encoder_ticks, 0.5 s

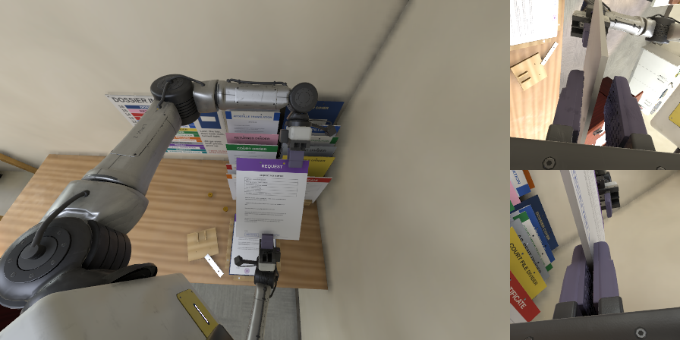R joints -21 -7 -28 90 -26 61 -78, 292 61 327, 55 46 70, -54 -44 71, 4. L joints 82 39 -85 91 129 -89 1, 478 128 514, -55 -45 -70, -54 -45 71, 22. Torso joints 598. Base. Head 42 62. Camera 208 43 949, 35 31 -88, 67 -74 0
1807,1963,1735,3071,1754,2741,1163,4,2986,2489,1080,3087,3519,1034,2064,22,598,0,0,2048,2525,2753

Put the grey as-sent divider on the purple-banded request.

1753,1995,1749,3045,1749,2732,1152,0,3012,2475,1072,3020,3450,999,2026,25,598,0,0,2048,2525,2753
